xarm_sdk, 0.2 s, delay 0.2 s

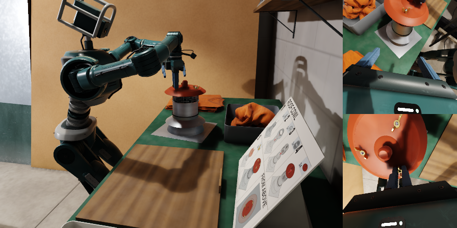R 430 -96 1054, 1 0 -100, 21 -98 0, 12. L 441 173 1056, 11 -71 -69, -99 -15 1, 104. Base. Camera 361 -1238 1311, 4 94 -33, 100 -5 -3
right.set_servo_cartesian([429.7, -95.8, 1054.1, -179.9, -0.5, 11.9])
right.set_gripper_position(89)
left.set_servo_cartesian([441.4, 172.8, 1055.8, 179.5, -46.1, -80.8])
left.set_gripper_position(803)
base.move(0.0, 0.0, 0.0)

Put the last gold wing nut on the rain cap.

right.set_servo_cartesian([429.7, -96.6, 1050.3, -180.1, -0.5, 12.0])
right.set_gripper_position(0)
left.set_servo_cartesian([441.3, 172.5, 1056.0, 179.5, -46.1, -80.8])
